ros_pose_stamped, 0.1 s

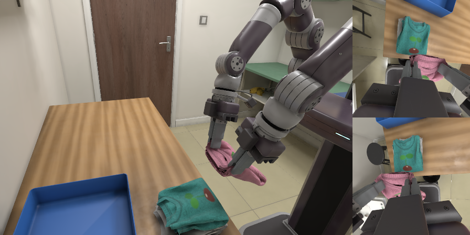R 545 -34 991, 23 26 -94, 4 -97 -26, 7. L 545 74 990, 24 -25 -94, -4 -97 25, 6. Base. Camera 847 391 1326, -35 -82 -45, -93 36 5
right_pose: {position: {x: 0.5446, y: -0.0336, z: 0.9912}, orientation: {x: -0.984, y: -0.002, z: -0.119, w: 0.131}}
right_gripper: {position: 0.0066}
left_pose: {position: {x: 0.5453, y: 0.0735, z: 0.9903}, orientation: {x: 0.985, y: -0.002, z: 0.120, w: 0.128}}
left_gripper: {position: 0.0064}
base: {forward: 0.0000, left: 0.0000, turn_left: 0.000}

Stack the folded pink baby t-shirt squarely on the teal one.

right_pose: {position: {x: 0.5694, y: -0.0319, z: 0.9912}, orientation: {x: -0.983, y: 0.001, z: -0.127, w: 0.130}}
right_gripper: {position: 0.0050}
left_pose: {position: {x: 0.5703, y: 0.0741, z: 0.9893}, orientation: {x: 0.984, y: -0.002, z: 0.126, w: 0.128}}
left_gripper: {position: 0.0051}
